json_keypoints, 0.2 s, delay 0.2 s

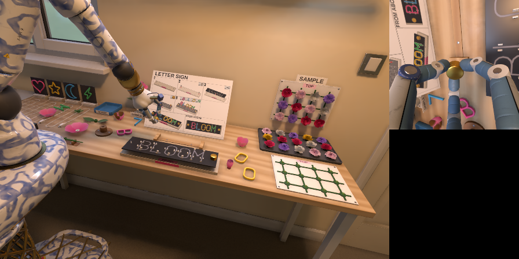R 435 -304 135, 38 -32 -87, -67 55 -50, 19, tips 0 -16 146, 15 9 145, -17 9 145. Base. Camera -352 -618 550, 86 15 -48, 21 -97 8
{"arm": {"points": [389.3, -266.1, 239.6, 448.2, -315.1, 145.2, 421.8, -293.5, 125.7], "thumb": [0.0, -15.8, 145.5], "index": [15.4, 9.4, 145.4], "middle": [-16.6, 9.5, 145.5]}, "base": [0.0, 0.0, 0.000]}

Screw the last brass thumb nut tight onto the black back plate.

{"arm": {"points": [389.3, -266.0, 239.7, 443.3, -311.1, 141.7, 426.7, -297.4, 129.4], "thumb": [0.0, -2.7, 138.6], "index": [-3.1, -1.0, 133.9], "middle": [2.5, 0.4, 134.7]}, "base": [-3.3, 60.2, -0.001]}
